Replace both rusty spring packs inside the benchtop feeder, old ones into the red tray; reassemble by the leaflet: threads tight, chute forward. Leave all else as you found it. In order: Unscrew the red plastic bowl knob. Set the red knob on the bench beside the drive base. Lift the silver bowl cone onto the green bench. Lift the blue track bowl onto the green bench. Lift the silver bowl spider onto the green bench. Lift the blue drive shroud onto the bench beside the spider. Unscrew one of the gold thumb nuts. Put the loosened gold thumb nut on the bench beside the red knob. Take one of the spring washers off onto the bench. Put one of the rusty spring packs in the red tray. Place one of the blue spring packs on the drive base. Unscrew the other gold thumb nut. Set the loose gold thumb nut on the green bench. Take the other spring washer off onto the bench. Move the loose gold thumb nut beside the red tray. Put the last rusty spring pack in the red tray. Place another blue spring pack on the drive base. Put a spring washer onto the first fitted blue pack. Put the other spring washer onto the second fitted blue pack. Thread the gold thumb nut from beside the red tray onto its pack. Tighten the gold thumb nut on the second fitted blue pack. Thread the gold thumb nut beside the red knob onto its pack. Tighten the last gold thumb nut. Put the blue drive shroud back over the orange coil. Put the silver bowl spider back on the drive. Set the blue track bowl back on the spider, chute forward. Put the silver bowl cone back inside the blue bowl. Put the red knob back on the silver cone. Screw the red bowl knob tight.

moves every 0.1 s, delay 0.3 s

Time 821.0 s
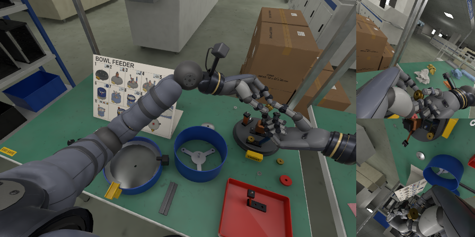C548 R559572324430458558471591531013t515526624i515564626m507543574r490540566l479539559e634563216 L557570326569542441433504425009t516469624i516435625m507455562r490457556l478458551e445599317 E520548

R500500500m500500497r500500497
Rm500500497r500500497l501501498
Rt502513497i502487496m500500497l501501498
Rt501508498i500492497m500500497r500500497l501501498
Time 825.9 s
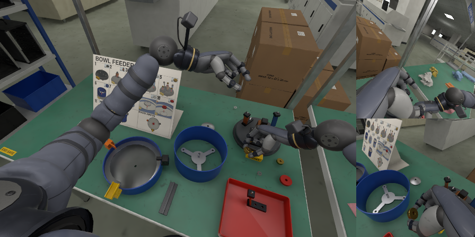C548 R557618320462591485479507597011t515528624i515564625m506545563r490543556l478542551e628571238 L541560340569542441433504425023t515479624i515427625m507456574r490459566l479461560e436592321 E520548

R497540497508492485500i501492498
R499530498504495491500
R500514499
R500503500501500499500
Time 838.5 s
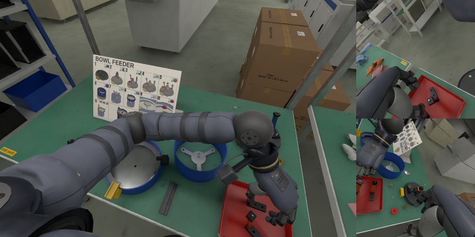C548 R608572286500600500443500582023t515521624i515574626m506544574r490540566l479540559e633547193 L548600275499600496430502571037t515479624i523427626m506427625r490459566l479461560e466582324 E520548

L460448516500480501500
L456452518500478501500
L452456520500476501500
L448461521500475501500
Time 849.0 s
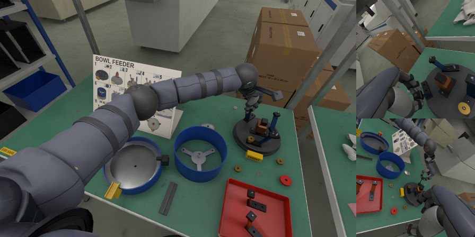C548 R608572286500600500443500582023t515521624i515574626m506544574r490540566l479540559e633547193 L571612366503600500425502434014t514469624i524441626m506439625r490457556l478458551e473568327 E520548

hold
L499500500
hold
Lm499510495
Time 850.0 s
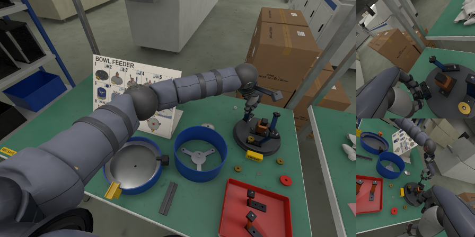C548 R608572286500600500443500582023t515521624i515574626m506544574r490540566l479540559e633547193 L571612366503600500425502434014t515469624i521440626m507440624r490457556l478458551e473568328 E520548

L500504499
L499504499
L499505500
L500505500
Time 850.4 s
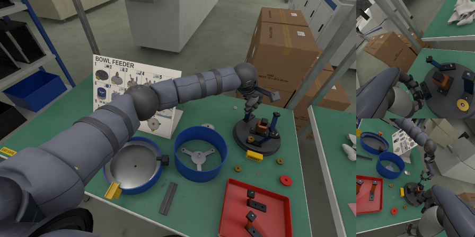C548 R608572286500600500443500582023t515521624i515574626m506544574r490540566l479540559e633547193 L571613365502600499420501439014t515469624i521440626m507440624r490457556l478458551e474569327 E520548

L500505500
L500504500
L499504500
L500505500
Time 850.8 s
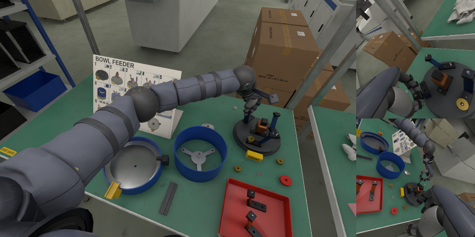C548 R608572286500600500443500582023t515521624i515574626m506544574r490540566l479540559e633547193 L571615365502600500420501439014t515469624i521440626m507440624r490457556l478458551e474570327 E520548

L500505500t503472489i499519492m499510496
L500505499
L499504499
hold
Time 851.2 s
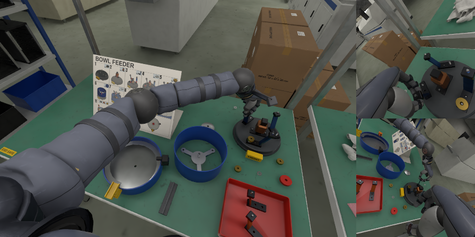C548 R608572286500600500443500582023t515521624i515574626m506544574r490540566l479540559e633547193 L571618365502600500420501439014t515469624i522440626m507440624r490457556l478458551e474571327 E520548

hold
L500500500500501500500
hold
hold
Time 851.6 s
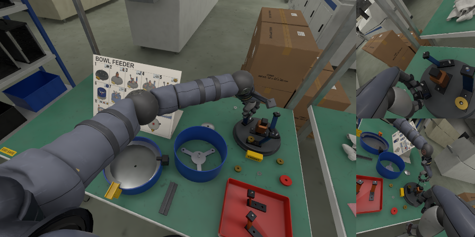C548 R608572286500600500443500582023t515521624i515574626m506544574r490540566l479540559e633547193 L571619365502600500421502439014t515469624i524441626m507440624r490457556l478458551e474572327 E520548

Lt502482495i498511496m499506498
L500499500t500497500i500502500m500501500
Lt500501500i500499500m500499500
Lt500502500i500497500m500497500
Lt500503499i500496499m500496499
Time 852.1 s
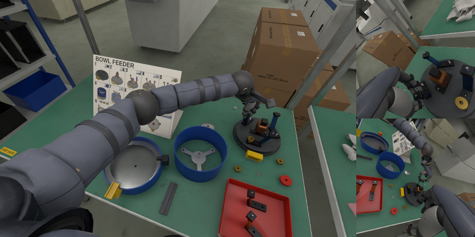C548 R608572286500600500443500582023t515521624i515574626m506544574r490540566l479540559e633547193 L571619365502600500420502440016t515471625i524441626m507440625r490457556l478458551e474572327 E520548

L500498499t500505499i500492499m500494500r500501501l500501501
L500493500t500507500i499489500m500491501r500503503
L500486500i499492500r500502506l501502505
L500479500t500503500l501501504
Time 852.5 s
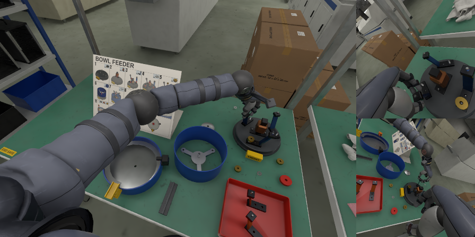C548 R608572286500600500443500582023t515521624i515574626m506544574r490540566l479540559e633547193 L571619365502600500420502440024t515474624i524436625m507435624r490457556l478458551e474572327 E520548

L499475500
L499483500r500500502l501502503
Lr500500502
Lr500500502l500501502
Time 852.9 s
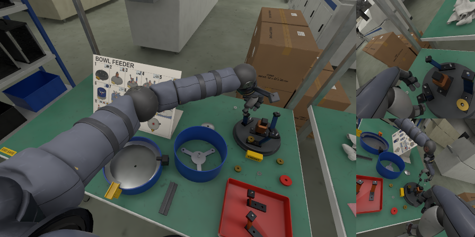C548 R608572286500600500443500582023t515521624i515574626m506544574r490540566l479540559e633547193 L571610365502600500420502440036t515479624i524428625m507428625r490460562l479460555e473568328 E520548

Lr500500502l500500501
L500499500r500500502l500499501
Rt500496501i499504501 Lr500500502
Rt500487502i499515502 Ll500499501
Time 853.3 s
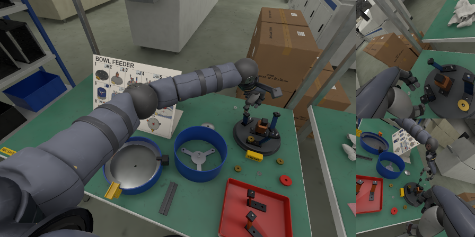C548 R608572286500600500443500582023t515521624i515574626m506544574r490540566l479540559e633547193 L571609365502600500420502440036t515479624i524428625m507428625r490460564l479462558e473567328 E520548

Rt500476501i500525500
Rt501473498i501526497 Ll500500501
Rt501480497i501517496
hold
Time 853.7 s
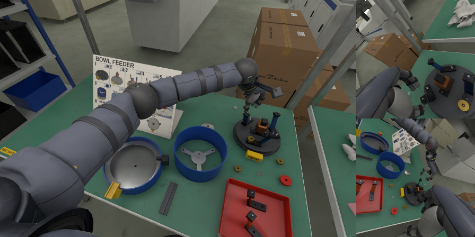C548 R608572286500600500443500582043t515508626i514589628m506544574r490540566l479540559e633547193 L571609365502600500420502440036t515479624i524428625m507428625r490460566l479461559e473567328 E520548

hold
hold
R494507505501508500500t500503501i500498501
R489516511500517500500i500496501
R484526516500525499500t500509502i500491502m500500498r500500498l500500499
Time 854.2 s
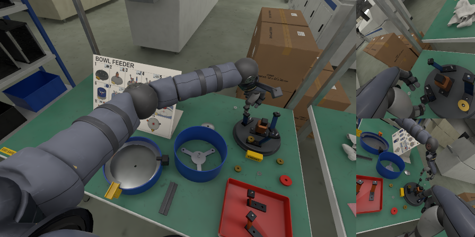C548 R608572286500600500443500582070t515488623i515603625m506544574r490540566l479540559e633547193 L571609365502600500420502440036t515479624i524428625m507428625r490460566l479461559e473567328 E520548

R480533519500529499500t500505500i500494500m500499500r500499500l500499501
R478538520500531500500t500511500i500490496r500500501
R478540521500532500500t500509497i500492494m500500501r500500501l500500501e506509529
R478542522501533500500t499511492i500489486e505513539
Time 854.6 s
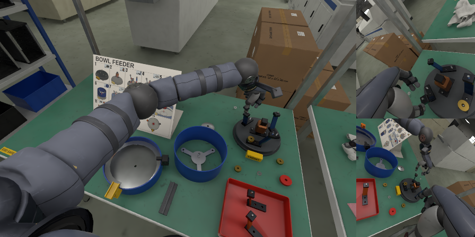C548 R603580291501600499468501595061t516494625i515596626m506544573r490540565l479540559e633548195 L571609365502600500420502440036t515479624i524428625m507428625r490460566l479461559e473567328 E520548

R478543522501533499500t500512485i501489485
R478546521501532499500t500511485i501490488
R478548521501532499500t501512489i501490495
R478552521501533499500t501511495i500494499
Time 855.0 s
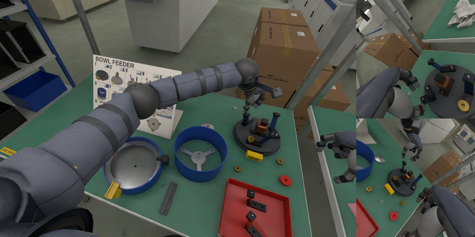C548 R594598300499600499515501599041t515507620i515582616m506543574r490540566l479539560e635554211 L571609365502600500420502440036t515479624i524428625m507428625r490460566l479461559e473567328 E520548

R479556521500532499500t500504498i500497499m500500499r500500499l500500499e476541560
R481558518500529499500t500501500i500497500m500500501r499500500l501500500e472540550
R484557515500524499500t500501500m500500501r500500501e471539537
R488551510500517499500m500500501r500500501e476532523
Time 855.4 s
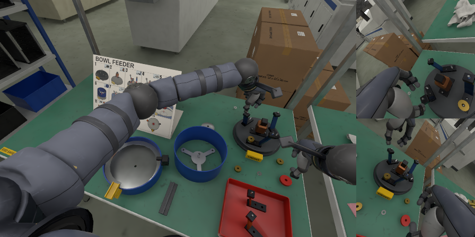C548 R584619309499600500559500581021t516522607i517571608m506544574r490540566l478539560e629570237 L571609365502600500420502440036t515479624i524428625m507428625r490460566l479461559e473567328 E520548

R493541505500510499500i500499500e483523512
R498523502t501503499i501495499m500500498r500500498l500500499
Rt501502500i500499500m500500499r500500499l499500500
R500500499t500503499i500497499l500500499
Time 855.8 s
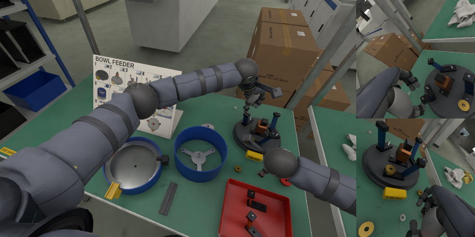C548 R579642314500600500581500559018t516523607i517569608m506544575r490540566l479539560e618584248 L571609365502600500420502440036t515479624i524428625m507428625r490460566l479461559e473567328 E520548

Rt500501500i500502500m500500501r500500501l500500501
R499501500
R499506500
R499511500t500499500
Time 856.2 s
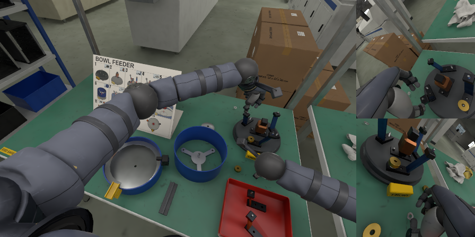C548 R578646315500600500582500557014t517526606i517567607m506543574r490540565l478539559e618585248 L571609365502600500420502440036t515479624i524428625m507428625r490460566l479461559e473567328 E520548

R499512499500500501500
R500509500
R500505500
hold
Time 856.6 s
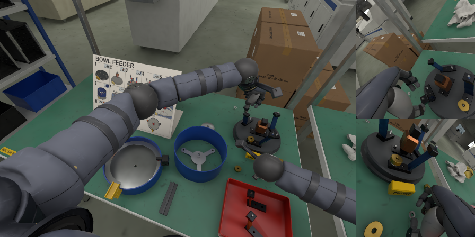C548 R578649315500600500582500557015t517526606i517568607m506544574r490540566l478539560e617586248 L571609365502600500420502440036t515479624i524428625m507428625r490460566l479461559e473567328 E520548

hold
hold
hold
hold
Rt500505500i500495500
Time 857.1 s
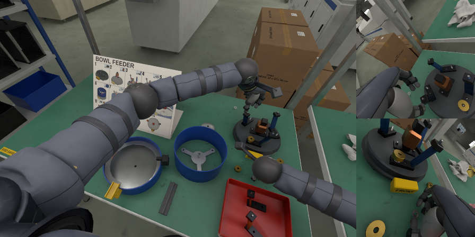C548 R578651315500600500582500557016t517525606i517568607m506544574r490540566l478539560e617587247 L571609365502600500420502440036t515479624i524428625m507428625r490460566l479461559e473567328 E520548

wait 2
Ri501495500
hold
Rt501502500i501495500
Rt500503500i500495500
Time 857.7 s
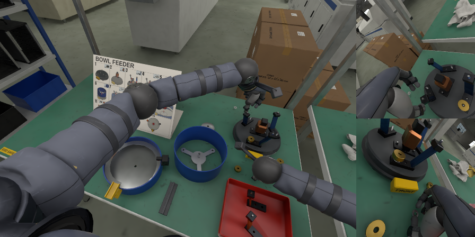C548 R578651315500600500582500557008t517530606i518563608m506543574r490540566l478539560e617587247 L571609365502600500420502440036t515479624i524428625m507428625r490460566l479461559e473567328 E520548

Rt500503500i500495500
R500501500t500500499i500499499l500500499
Rt501503498i501497498m500500497r500500497l500500498
R500501499l501500497
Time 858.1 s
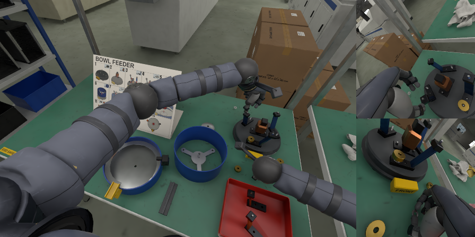C548 R578651315500600500582500557005t517531607i518559608m506543574r490540566l478539560e617587247 L571609365502600500420502440036t515479624i524428625m507428625r490460566l479461559e473567328 E520548

Rt501504498i501496498m500500497r500500497
Rm500500497r500500497l501501497
hold
Rm500500497r500500497l500500498
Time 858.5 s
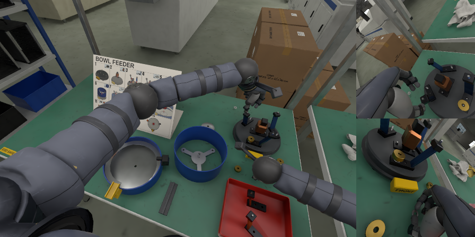C548 R578651315500600500582500557005t518532606i519560608m506544571r490540563l479539557e617587247 L571609365502600500420502440036t515479624i524428625m507428625r490460566l479461559e474567328 E520548

R500498500i500495498m500500497r500500497l500500498
R500495500
R500491501i501495498m500500497r500501498l500501498
R500490500m500501498
R500492500m500501498
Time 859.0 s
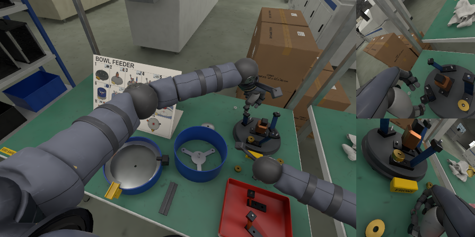C548 R578650314500600500582500557004t518533606i518559608m506544567r490540559l479540554e617587247 L571609365502600500420502440036t515479624i524428625m507428625r490460566l479461559e473567328 E520548

Rr500501499
hold
hold
R500505500
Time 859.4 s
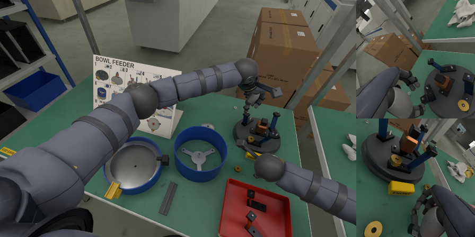C548 R578647315500600500582500557004t518533606i519559608m506545565r490541558l478541553e618586247 L571609365502600500420502440036t515479624i524428625m507428625r490460566l479461559e473567328 E520548

R500509500
R499509500
R499507500t499502499i500496498
R500504500t500501500i500499500
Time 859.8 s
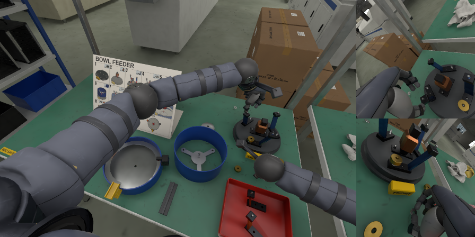C548 R578649315500600500582500557004t518533606i519559608m506545564r490542558l478541553e617586247 L571609365502600500420502440036t515479624i524428625m507428625r490460566l479461559e473567328 E520548

Rt500499500i500501500
Rt500498500i500502500
Rt500496501i500504500
Rt500492501i499509500m500499504r500500502l500500502
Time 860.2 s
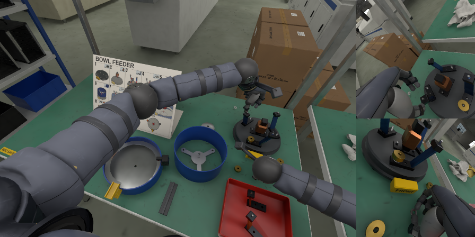C548 R578651315500600500582500557004t518533606i519559608m506545564r490542558l478541553e617587247 L571609365502600500420502440036t515479624i524428625m507428625r490460566l479461559e473567328 E520548

Rt500494501m500500506r500500504
Rt499497499i498507499m500499507r500499503l500498505
Rm500500506
Rr500500502l501499504
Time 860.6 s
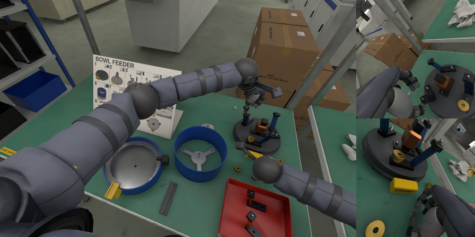C548 R578651315500600500582500557015t518525607i518567608m506544568r490541560l478541554e617587247 L571609365502600500420502440036t515479624i524428625m507428625r490460566l479461559e473567328 E520548

Ri500499500r500500502
Rm500500501
R500498500r500500502l500500501
R500489500
R500482500r500500502
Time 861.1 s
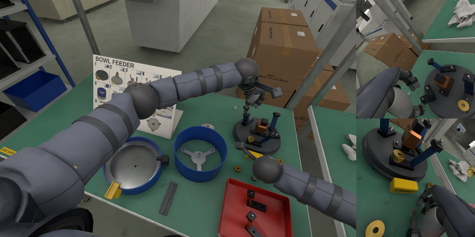C548 R578651315500600500582500557016t517525606i517570607m506544574r490541563l479539559e617587247 L571609365502600500420502440036t515479624i524428625m507428625r490460566l479461559e473567328 E520548

R499487500
R499495499
Rr500499501
hold
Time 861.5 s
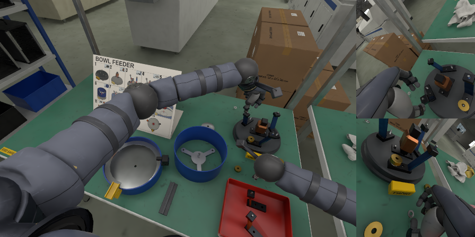C548 R578646315500600500582500557016t517525606i517569607m506544574r490541565l479539559e618586247 L571609365502600500420502440036t515479624i524428625m507428625r490460566l479461559e473567328 E520548

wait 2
R499501502500501499500
R498501504
R498501504
hold
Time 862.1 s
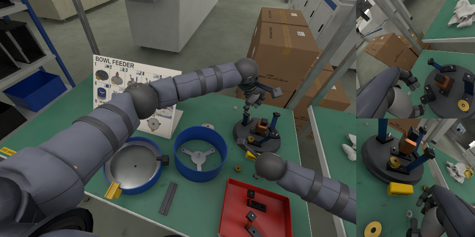C548 R578646315500600500582500557016t517525606i517569607m506544574r490540566l479539559e617586248 L571609365502600500420502440036t515479624i524428625m507428625r490460566l479461559e473567328 E520548

hold
hold
R500506499e501499500 L500500500
R501511499
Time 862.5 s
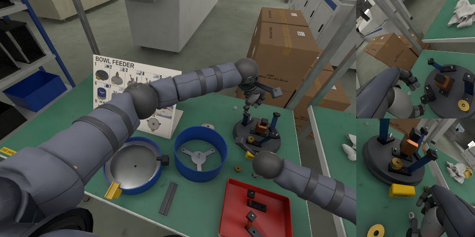C548 R577646316500600500582500557016t517525606i517569607m506544574r490540566l479539559e617586249 L571609365502600500420502440036t515479624i524428625m507428625r490460566l479461559e473567328 E520548

R501512499
R500510499
R500505500501499501500
hold
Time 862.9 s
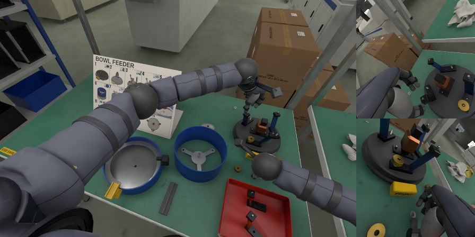C548 R578650315500600500583500556016t517525606i517569607m506544574r490540566l479539559e616587248 L571609365502600500420502440036t515479624i524428625m507428625r490460566l479461559e473567328 E520548

R500500500500500500500
hold
hold
hold
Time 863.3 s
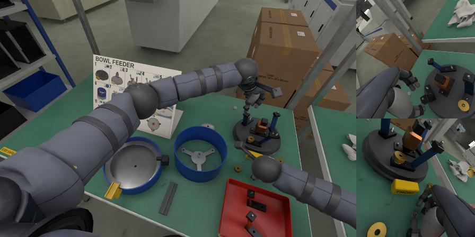C548 R578651316500600501582500557016t517525606i517569607m506544574r490540566l479539559e616587248 L571609365502600500420502440036t515479624i524428625m507428625r490460566l479461559e473567328 E520548

Rt501504500i501496500
Rt501505500
Ri501495500
Ri500495500
hold
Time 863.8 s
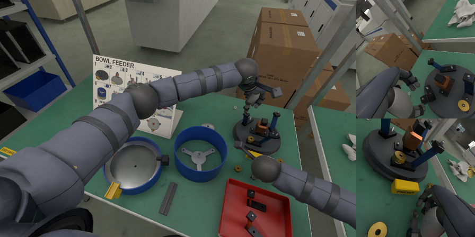C548 R578651316500600500582500557012t517528606i518566607m506544574r490540566l479539559e616587248 L571609365502600500420502440036t515479624i524428625m507428625r490460566l479461559e473567328 E520548

Rt500501500i500496500
Rt500502500i501495500
Rt500503500
Rt500503500i501495500
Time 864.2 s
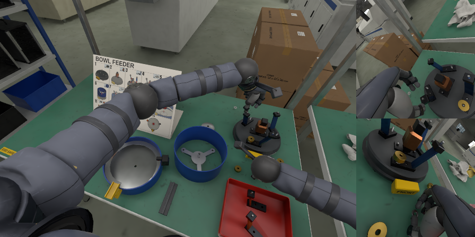C548 R578651316500600500582500557007t518531606i518561607m506544574r490540566l479539559e616587248 L571609365502600500420502440036t515479624i524428625m507428625r490460566l479461559e474567328 E520548

Rt500501499i500499499
Rt500503498i500497498m500500497r500500497l500500498
Rl501500497
Rt500505498i500495498m500500497
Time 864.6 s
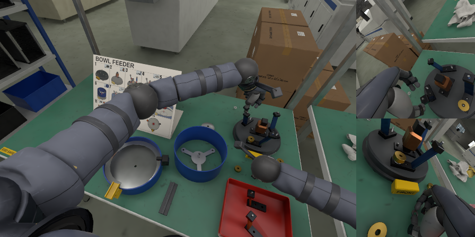C548 R578651316500600500582500557005t518532607i519559608m506544574r490540566l479539559e616587248 L571609365502600500420502440036t515479624i524428625m507428625r490460566l479461559e474567328 E520548

Ri501495498m500500497r500500497l501501497
Rm500500497
Rm500500497r500500497l500500498
Rm500500497r500500497l500500498
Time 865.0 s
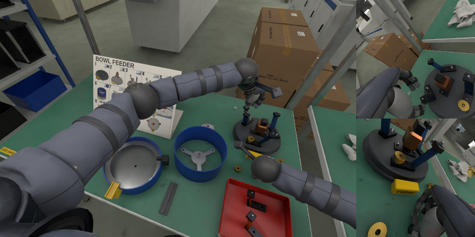C548 R578651316500600500582500557004t518532607i518559608m506544570r491540563l479539556e616587248 L571609365502600500420502440036t515479624i524428625m507428625r490460566l479461559e474567328 E520548

R500499499
R500496499m500500497r499501498l500501498
R500493500
R500491501
